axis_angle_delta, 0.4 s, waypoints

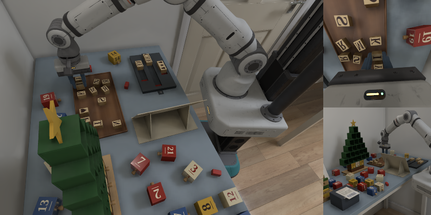R 716 35 38, 0 0 -100, 95 31 0, 29. Base. Camera 463 564 601, -11 -60 -79, -99 4 11

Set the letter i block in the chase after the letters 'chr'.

position: -2.8 -1.6 4.3; gripper: 0.0
